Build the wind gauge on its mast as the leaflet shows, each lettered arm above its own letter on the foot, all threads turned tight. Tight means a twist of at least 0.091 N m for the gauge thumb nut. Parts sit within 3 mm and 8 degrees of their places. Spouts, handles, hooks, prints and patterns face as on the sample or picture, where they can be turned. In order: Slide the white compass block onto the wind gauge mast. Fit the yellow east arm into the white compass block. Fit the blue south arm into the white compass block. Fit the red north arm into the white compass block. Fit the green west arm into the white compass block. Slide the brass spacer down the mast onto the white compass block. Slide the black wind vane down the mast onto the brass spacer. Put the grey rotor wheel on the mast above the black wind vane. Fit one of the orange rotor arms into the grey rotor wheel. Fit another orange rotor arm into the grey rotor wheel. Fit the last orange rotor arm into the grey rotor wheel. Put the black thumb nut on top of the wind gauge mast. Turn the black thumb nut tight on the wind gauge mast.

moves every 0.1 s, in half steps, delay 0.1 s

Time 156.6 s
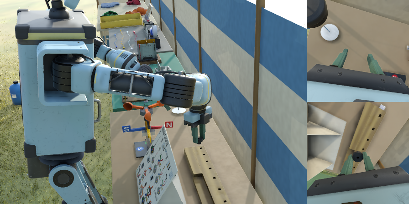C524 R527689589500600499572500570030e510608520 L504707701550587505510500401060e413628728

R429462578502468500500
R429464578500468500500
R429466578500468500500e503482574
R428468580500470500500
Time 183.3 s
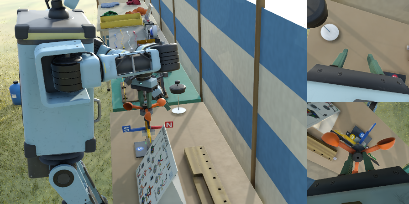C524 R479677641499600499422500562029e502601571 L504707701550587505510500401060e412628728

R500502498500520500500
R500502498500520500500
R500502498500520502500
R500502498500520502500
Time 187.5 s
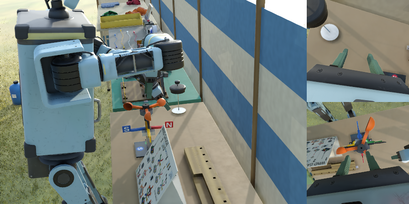C524 R483662637484599499492500600046e506597563 L504707701550587505510500401060e412628728

R510488490500536512500
R508488489500536510500
R508488489502534511500
R510488492502534511540
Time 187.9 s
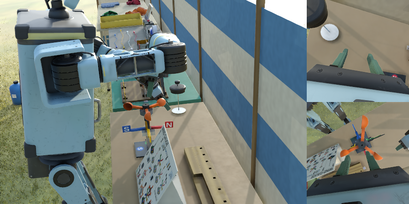C524 R485659635476597505519500598046e508598556 L504707701550587505510500401060e412628728

R510488492502536511540
R510488490504536509540
R510490490504536509540e509494461
R510490490504534509534
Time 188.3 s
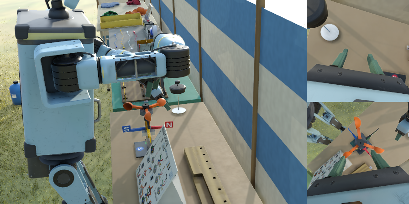C524 R487657633471595515544500590091e510598549 L504707701550587505510500401060e412628728

R510488490504534509500
R510488490506534509500
R510490492507534507500
R508492491505528507500
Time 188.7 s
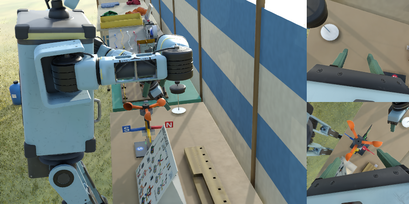C524 R489654631471592526566500575110e511598540 L504707701550587505510500401060e412628728

R505492495503520505500
R503496496504512503500
hold
hold
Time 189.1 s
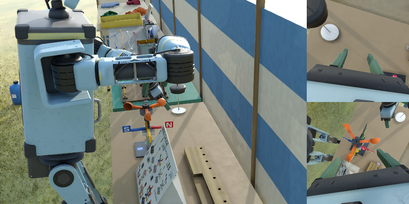C524 R490653630472591531573500568110e511598536 L504707701550587505510500401060e412628728

hold
hold
hold
hold
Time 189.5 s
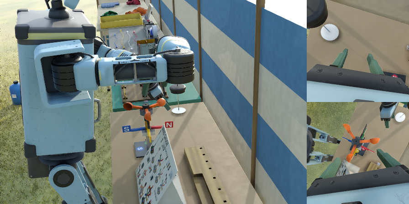C524 R490653630471591531573500568110e511598536 L504707701550587505510500401060e412628728

hold
hold
hold
hold
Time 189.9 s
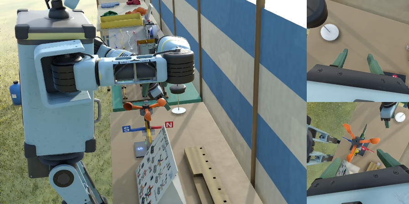C524 R490653630471591531573500568110e511598536 L504707701550587505510500401060e412628728

done
